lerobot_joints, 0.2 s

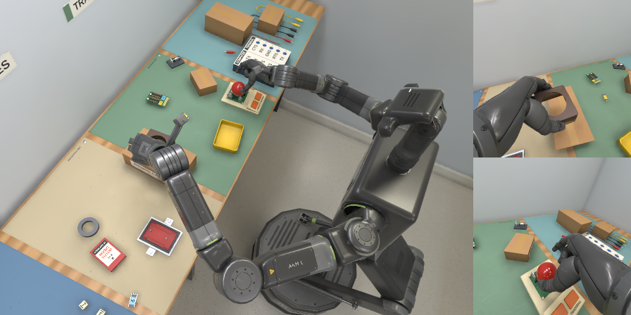R joints 65 31 -45 108 15 -100 92, 612 -187 97, 44 21 -87, 68 -71 18, 49, tips 15 3 124, 15 91 126, 6 43 75, -10 40 67, -21 39 60. L joints 104 53 -75 80 87 -65 48, 639 273 200, 8 -49 -87, -98 -18 0, 72, tips 15 -5 124, 21 -92 126, 4 -92 125, -12 -92 121, -27 -90 109. Torso joints 214. Base. Camera 263 649 1041, 17 -49 -86, -85 -51 12
{"right_j1.pos": 65.2, "right_j2.pos": 30.9, "right_j3.pos": -44.6, "right_j4.pos": 108.0, "right_j5.pos": 15.5, "right_j6.pos": -100.4, "right_j7.pos": 92.1, "right_grip.pos": 51, "right_thumb_x.pos": 15.2, "right_thumb_y.pos": 2.9, "right_thumb_z.pos": 124.2, "right_index_x.pos": 14.8, "right_index_y.pos": 90.9, "right_index_z.pos": 125.6, "right_middle_x.pos": 6.3, "right_middle_y.pos": 43.5, "right_middle_z.pos": 74.6, "right_ring_x.pos": -10.0, "right_ring_y.pos": 40.1, "right_ring_z.pos": 66.5, "right_little_x.pos": -20.9, "right_little_y.pos": 38.8, "right_little_z.pos": 59.9, "left_j1.pos": 103.6, "left_j2.pos": 53.2, "left_j3.pos": -74.9, "left_j4.pos": 79.8, "left_j5.pos": 87.5, "left_j6.pos": -64.8, "left_j7.pos": 47.8, "left_grip.pos": 75, "left_thumb_x.pos": 15.2, "left_thumb_y.pos": -4.9, "left_thumb_z.pos": 124.4, "left_index_x.pos": 21.1, "left_index_y.pos": -91.7, "left_index_z.pos": 125.5, "left_middle_x.pos": 4.2, "left_middle_y.pos": -92.2, "left_middle_z.pos": 125.2, "left_ring_x.pos": -12.3, "left_ring_y.pos": -92.4, "left_ring_z.pos": 121.3, "left_little_x.pos": -27.3, "left_little_y.pos": -90.0, "left_little_z.pos": 108.9, "t1.pos": 213.6, "forward.pos": 0.0, "left.pos": 0.0, "turn_left.pos": 0.0}

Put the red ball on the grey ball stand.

{"right_j1.pos": 62.1, "right_j2.pos": 31.6, "right_j3.pos": -45.1, "right_j4.pos": 108.7, "right_j5.pos": 13.5, "right_j6.pos": -98.0, "right_j7.pos": 93.5, "right_grip.pos": 51, "right_thumb_x.pos": 15.2, "right_thumb_y.pos": 3.0, "right_thumb_z.pos": 124.2, "right_index_x.pos": 14.9, "right_index_y.pos": 91.1, "right_index_z.pos": 125.6, "right_middle_x.pos": 6.0, "right_middle_y.pos": 43.6, "right_middle_z.pos": 74.2, "right_ring_x.pos": -10.1, "right_ring_y.pos": 40.2, "right_ring_z.pos": 66.6, "right_little_x.pos": -20.6, "right_little_y.pos": 38.8, "right_little_z.pos": 60.0, "left_j1.pos": 103.6, "left_j2.pos": 53.2, "left_j3.pos": -74.9, "left_j4.pos": 79.8, "left_j5.pos": 87.5, "left_j6.pos": -64.8, "left_j7.pos": 47.8, "left_grip.pos": 60, "left_thumb_x.pos": 19.0, "left_thumb_y.pos": -62.8, "left_thumb_z.pos": 105.5, "left_index_x.pos": 20.5, "left_index_y.pos": -58.3, "left_index_z.pos": 121.5, "left_middle_x.pos": 4.7, "left_middle_y.pos": -72.5, "left_middle_z.pos": 122.2, "left_ring_x.pos": -11.7, "left_ring_y.pos": -82.6, "left_ring_z.pos": 121.3, "left_little_x.pos": -27.0, "left_little_y.pos": -89.4, "left_little_z.pos": 109.2, "t1.pos": 213.5, "forward.pos": 0.0, "left.pos": 0.0, "turn_left.pos": 0.0}
